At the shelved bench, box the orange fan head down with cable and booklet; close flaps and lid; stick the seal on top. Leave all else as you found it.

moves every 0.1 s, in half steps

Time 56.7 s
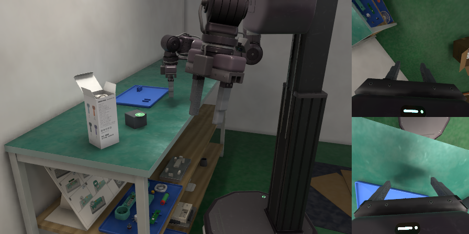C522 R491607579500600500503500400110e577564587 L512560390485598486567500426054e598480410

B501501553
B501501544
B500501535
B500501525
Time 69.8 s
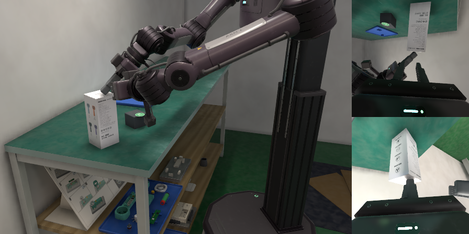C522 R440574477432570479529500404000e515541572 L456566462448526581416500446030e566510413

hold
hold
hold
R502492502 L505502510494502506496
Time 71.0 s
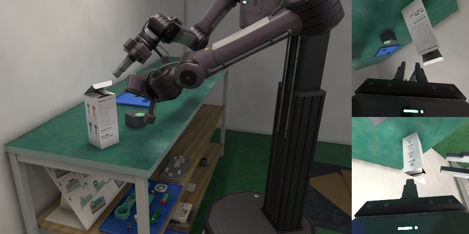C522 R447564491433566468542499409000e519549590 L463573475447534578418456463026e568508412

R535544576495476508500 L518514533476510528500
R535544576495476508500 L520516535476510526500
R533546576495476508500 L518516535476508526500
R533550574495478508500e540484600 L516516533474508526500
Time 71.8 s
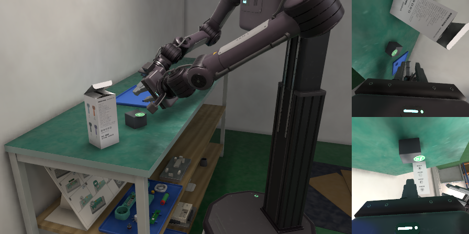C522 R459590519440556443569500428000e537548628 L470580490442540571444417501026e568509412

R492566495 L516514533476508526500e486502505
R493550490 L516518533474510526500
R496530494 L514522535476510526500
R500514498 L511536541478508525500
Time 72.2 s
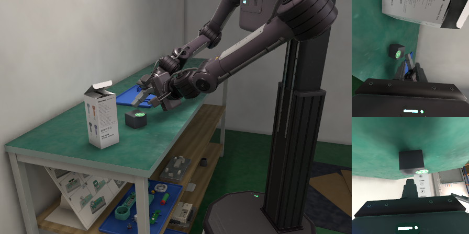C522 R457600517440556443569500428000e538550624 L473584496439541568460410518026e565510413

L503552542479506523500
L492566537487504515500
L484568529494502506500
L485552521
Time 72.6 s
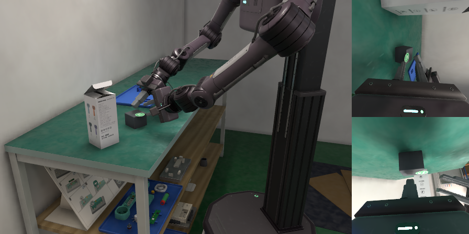C522 R457600517440556443569500428000e538551624 L471600505437540566472409529026e558520420

L491532513498500500500
L498514504
hold
L502500500
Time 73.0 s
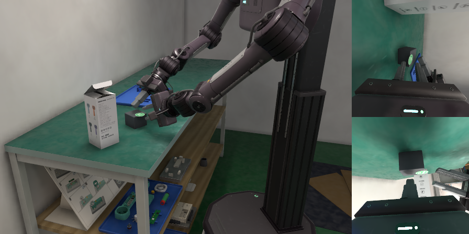C522 R457600517440556443569500428000e538551624 L470603506437541566472409530026e556523423

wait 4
R502498500
L502498500
hold
hold
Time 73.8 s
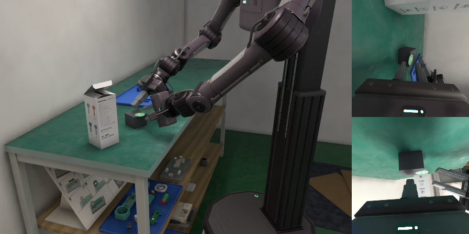C522 R457600517440556443569500428000e538551624 L470603506437541566472409530026e556523423

R500508500500496500500 L498502506500498500500
R500518500500494500500 L493504510
R500520502500496500500 L489506515500498500500
R500518502 L487508517500496500500
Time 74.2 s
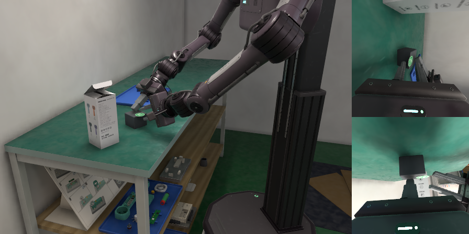C522 R457604517442556441571500430000e537551623 L468604508436541565471409529026e555524425

R500516502500498500500 L489508517500496500500
R504516502 L491504513
L494502506500498500500
R504518504 Le490498505
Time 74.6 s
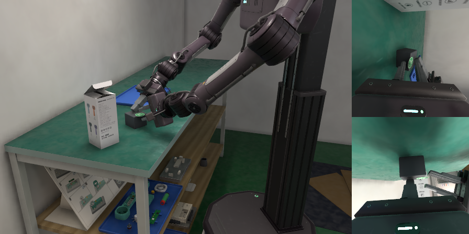C522 R457604517442554440572499430000e537551622 L466605510435541564471409528026e553527427

R504518504
R504518504504500498500 L498498500500500500474
L500500500
hold
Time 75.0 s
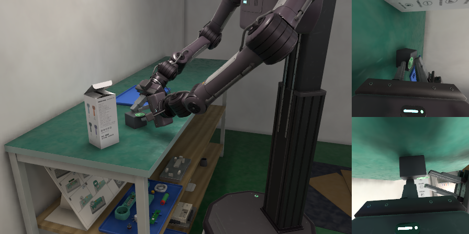C522 R456604517441554440572500430000e537551622 L466605510435541564471409528019e552526427

hold
hold
hold
hold
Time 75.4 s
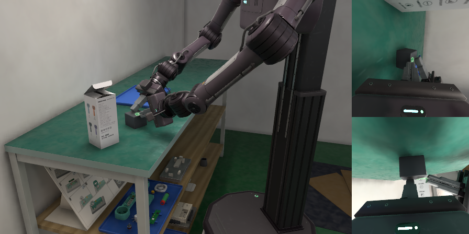C522 R456604517441554440572500430000e537551622 L466605510435541564471409528000e552526427

L502496500
L504492498
L506488496
L508484494
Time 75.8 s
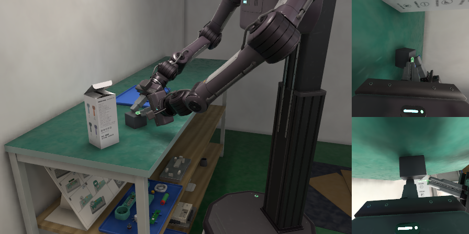C522 R456604517441554440572500430000e537551622 L467603510435541564471409528000e553525426

L508482494
L508482494
L504488496
hold
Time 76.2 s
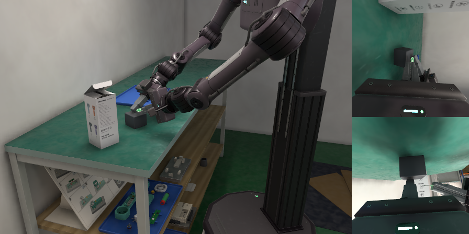C522 R456604517441554440572500430000e537551622 L468600508435541564471409528000e555523424

L502498502
hold
R506516506
R508506505 L502488500
R508488507 L504472496
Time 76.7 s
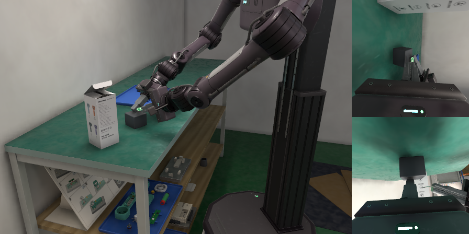C522 R457604517442555440572500430000e537551623 L468600508435541564471409528000e555522423

R508454507 L505446486500500502500
R508418507e490478527 L506426474
R510402507e486476527 L503422454502500504500
R506398500496500498500e483482515 L494428434504500506500
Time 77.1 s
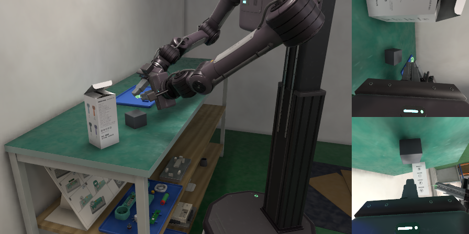C522 R458586519442556440572500430000e536547628 L468584500434539564472408527000e561514416

R491402479492500495500e473492490 L485440419506500506500
R475410457487500491520e462500462 L478448411506500506500
R462420438481500489500e454506443 L478454407506498506500
R457430431479500487500 L478452407506498508500
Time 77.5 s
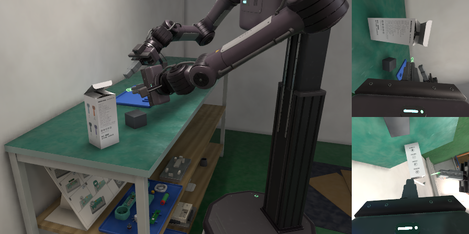C522 R452568508446552434571486431004e529547622 L463573480431533565476406523000e569506411

R457432429479500487500 L476452409506500508500
R459434430479500489500 L473458418506500508500
R457442429479498489500 L461484450504498506500
R455456427481498489500 L447508487502498504500
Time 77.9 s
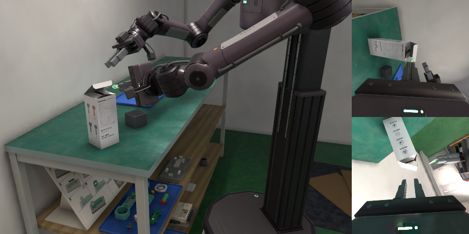C522 R443556493450547427570472434020e519546606 L457566466430527566480404519000e571505410

R458494437487500491500 L455518511502500502500
R467528448492500495500 L475516518
R482534467 L493508514
R493524484
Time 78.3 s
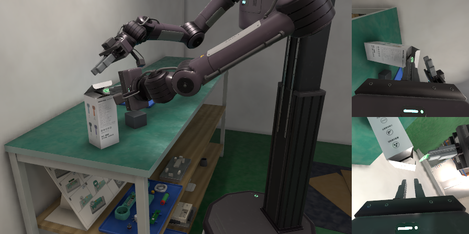C522 R435559481453544424568464437020e515545593 L449570468430526566481403518000e564508413

R500514498
hold
R500502504
hold
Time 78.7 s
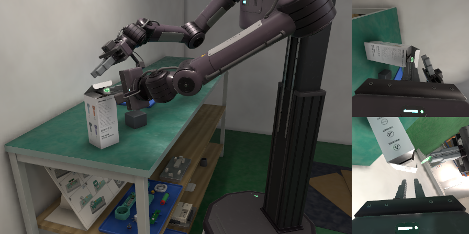C522 R435561480453544424568464437020e515545593 L450570468429526566481403518000e564508413

hold
hold
R504496504
hold
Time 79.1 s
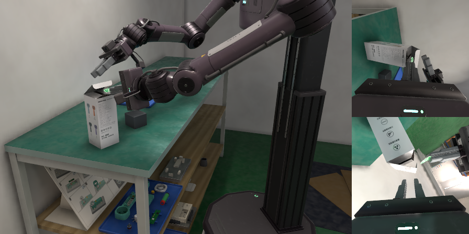C522 R435560480453544424568464437020e515545593 L450570468429526566481403518000e564508413

L502498504
hold
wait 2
R502510504
R502524502
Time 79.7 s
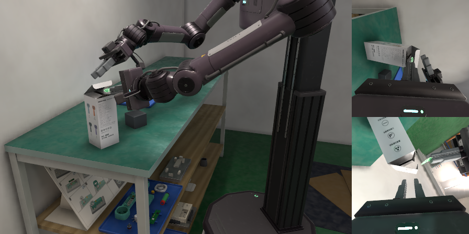C522 R435562481453544424568464437020e515545593 L450570468429526566481403518000e564508413

R504534500500502500500
R508536497
R510532495 L502508504496500496500
R510528495 L502518506492500493500e480494505
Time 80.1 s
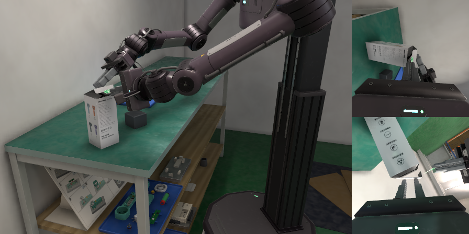C522 R436569479452544424568464436020e517547592 L450570468430527566480404519000e564508413

R506520498 L497522510491500491500
R504514502 L489518515494500492500
L483510519496500496500
R502504504 L481502521498500498500
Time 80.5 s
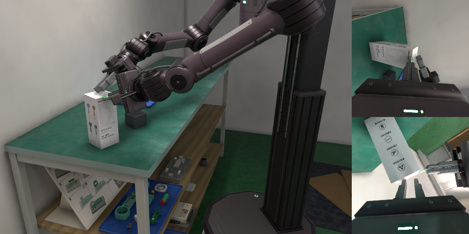C522 R436572479452544424568464436019e518548591 L447575471432534564475406524000e560508415

L483498519
L487498517
hold
hold
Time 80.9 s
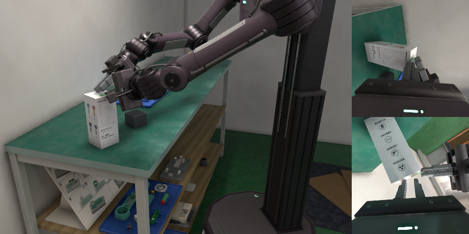C522 R436572479452544424568464436019e518548591 L445575474432535564475406524000e557509416

hold
L502498502
R502502502502500502500
R504504502511500509500 L500498502
R504506502519500519500 L500498502500502500500
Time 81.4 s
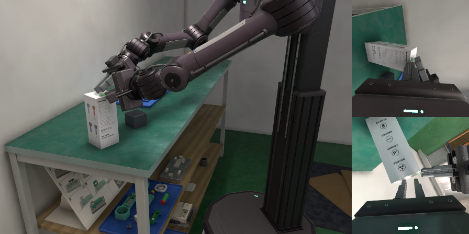C522 R437573479450544425569468435020e518548592 L445575474432535564475406524000e557509416

R504506502523502523500 L500500502
R504506502523502523500 L500500502
R504504502524502525500
R504504504521502523500 L500498502500502500513
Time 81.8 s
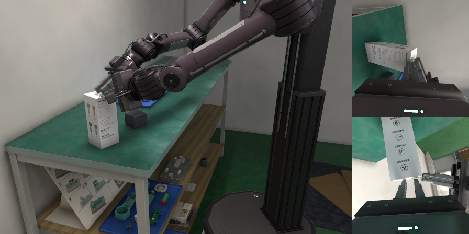C522 R437573478441547434572493431020e517547592 L444575473432535565475406524000e556509417

R504502504513502513500
R502502504506500506500 L500496504
hold
hold
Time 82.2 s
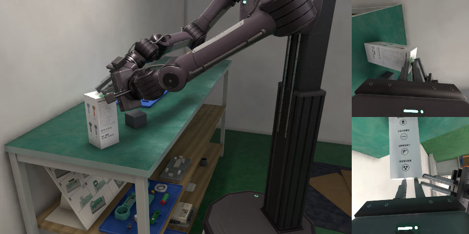C522 R437573478438546437572502431020e516546592 L444575474433535565475406524014e556509417

hold
hold
hold
hold
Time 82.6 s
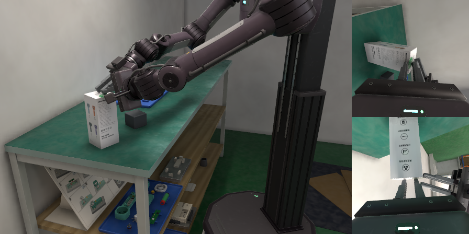C522 R437573478438546437572502430020e516546592 L444575474433534565475406524013e556509417

hold
L502500502500500502500
L504502498504500506500
R502504502500500498500 L506508494509500509500
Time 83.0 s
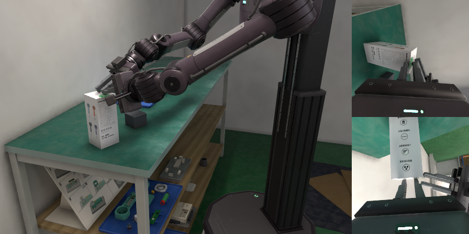C522 R437573478438546437572502431020e516546592 L444575473432531566478405522014e556510417

R500506502495500492500e496496496 L504516496509500509500
R500510504491500489500 L502522500504500506500
R500512506489500487500 L498522504
R502514506489500487500 L498522506500500500500
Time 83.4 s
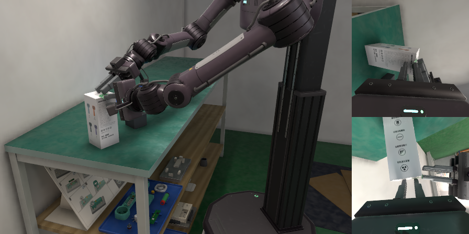C522 R437574478441546434572493431020e517546592 L444579472430526567482403518014e556515419

R500516504493500490500 L497518510
L491504509
L493500508
R504516506504500496500 L493500508
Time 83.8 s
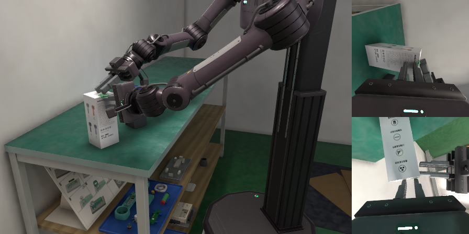C522 R437573478442544432572488431019e517547592 L443581473431526567482403518014e555517421

hold
R500518506504500498500
R502518504512500505500 L504500498
R504516504521500513500 L510498493
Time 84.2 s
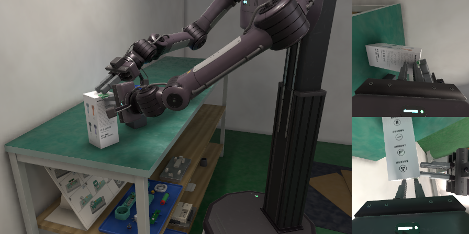C522 R437574478440545434572494431020e517546592 L444581473431526567481403518013e555517421

R504514504515500509500 L506494496
R502514504 L500490502
L498496506
L497498508
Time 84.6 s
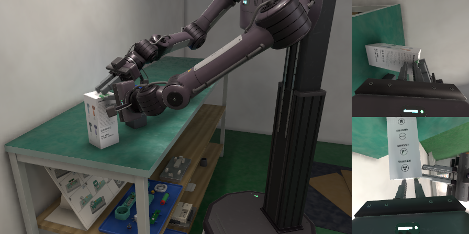C522 R437574478438545436572499430020e516546592 L444580473431526567481403518013e555516420

L495500510
L493500512
hold
R500514506506500500500
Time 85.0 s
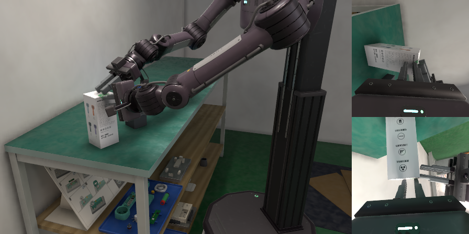C522 R437573478438545435572499430020e516546592 L443580473430526567482403518014e555516420

R502510504512500505500 L504500500
R502502504515500509500 L513500491
R502482504508500503500 L525498480500500500500
R500466504498500496500 L536494472
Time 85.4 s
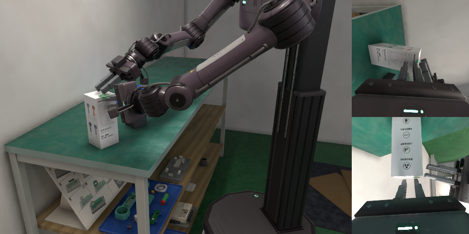C522 R437571478437547438572505430020e515545592 L446580470431526567481403518014e557515419

R496470494494500492500 L546482465
R491496491495500492500 L548470461500500500540
R494520492498500498500 L545464459500500500540
R498536498502500502500 L544466463500500500540
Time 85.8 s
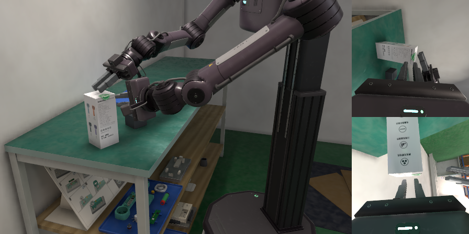C522 R435571476438547437572501431020e515545590 L455575462430526567481403518014e567510412

R502524502506500508500 L532474474500500500540e525476486
R504498504509500509500 L519482487500502500540
R502482506504500502500 L510490495500502500540
R500466506496500496500 L502498500500500500540
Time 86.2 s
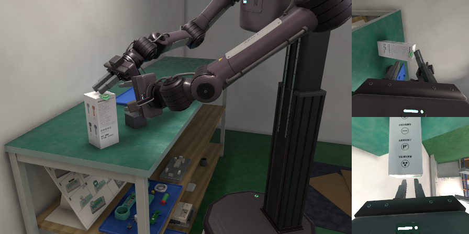C522 R436572476437547439572506431020e515544589 L460571458431526567481403518058e572506410

R513474517492500493500 L500498502500500500540
R528498530494500492500 L502498504500500500538
R522520525498500498500 L504496504
R511534509502500504500e500502504
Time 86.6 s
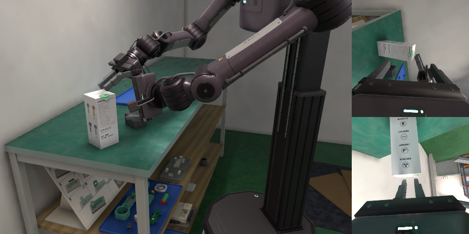C522 R439572480438547437572501430020e517546594 L460571458431526567481403518110e572506410

R502524502506500508500
R500502500509500509500
R502502502508500505500
hold
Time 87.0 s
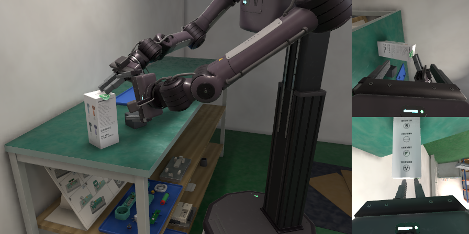C522 R439573480436547439572508431020e516546594 L460571457431526567481403518110e572506410

hold
R502488504500502500500
R502472506500502498500
R507444512496502496500
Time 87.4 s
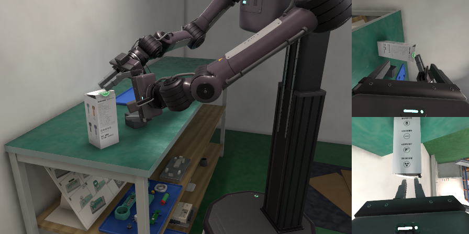C522 R439569481436547439571507430020e516546595 L460571457431526567481403518110e572506410

R517424519494504494540
R528418530494502494540
R534424538496500494540
R528446530496500496540
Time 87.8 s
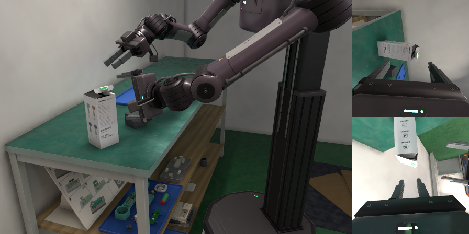C522 R445554486437547438570501429033e518546600 L460571458431526567481403518110e572506410

R517466519498500498540
R509484509500500498540
R504496504500500500540
R502498502498500500540
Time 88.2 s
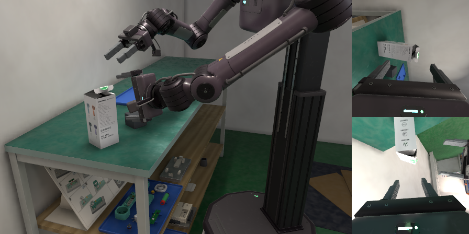C522 R447550488437547438570500429060e519547601 L460571457431526567481403518110e572506410

R502498502500500500540
R502498504500500500540
R502498502500500500528
hold
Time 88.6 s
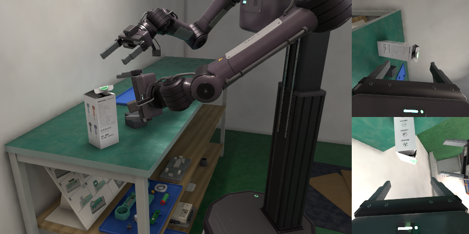C522 R447550488437547438570500429110e519547601 L460571458431526567481403518110e572506410

hold
hold
hold
R496506498494500496460e496496496 L495504508500500500460
R487516491489498491460 L487510515500500500460
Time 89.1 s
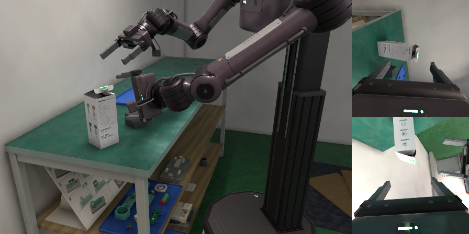C522 R447551487438547437570498429110e518547601 L459572458431526567481403518110e572506410

R475530484485498483460 L478518525500500500460
R469540478479498477500 L468526532500498500460
R466544474476496475500 L466530536500498500460
R468544476477496477460 L468526536498498500460
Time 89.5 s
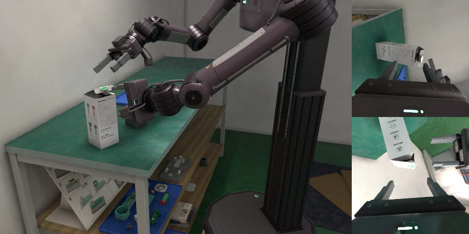C522 R440559482447546429570477432083e519548594 L453577464430526567481403517070e564511414

R477544483481498483460 L476518528498498502460
R489548491489498491460 L485512519500498500460
R498540496496500496466 L495504510500500500466
R504530500
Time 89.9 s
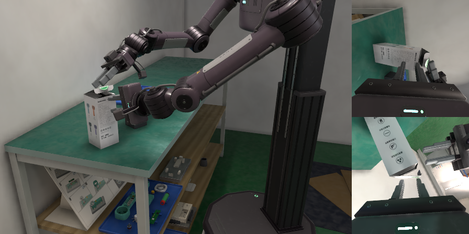C522 R436568479452544424568464436033e520549590 L448580468430526566481403517026e560514417

R504520502
R504514502502500502500
R504512500513500515500
R506514500526500528500
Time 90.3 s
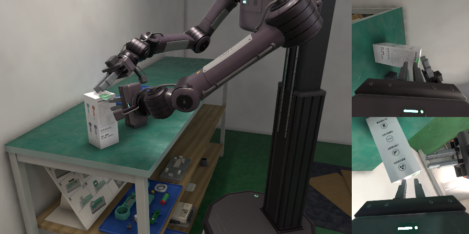C522 R436573479449544426569470434020e520549590 L449580468430526566481403518014e560514417

R506516500532500534500 L495500508
R504518500532500532500 L487502515
R502516504521500519500 L481504519
L479502521
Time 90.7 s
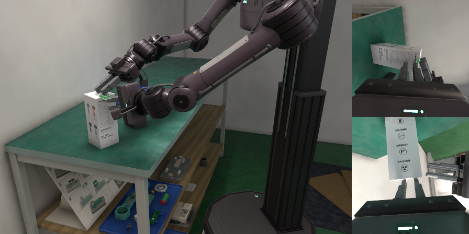C522 R437574478440545434573498432020e519548590 L447581470430526566481403518014e558516419

L485500517
L491500513
L495500508
L495498508
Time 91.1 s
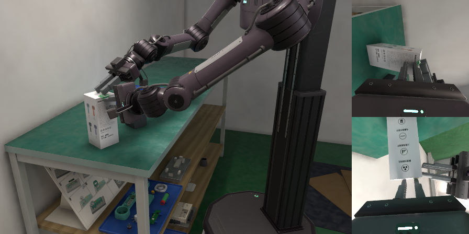C522 R437574478439545435573499432020e519548590 L444581473430526566481403518014e556517420

L493500510
L491500511
hold
hold
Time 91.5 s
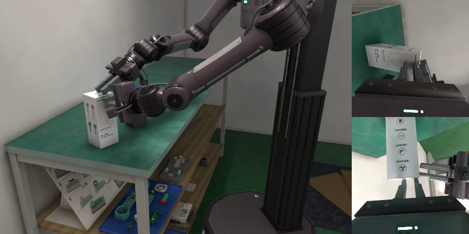C522 R437573478439545434573499432020e519548590 L443581474430525566482403518014e555517421

hold
hold
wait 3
L495502508504500504500
L495502508509500509500
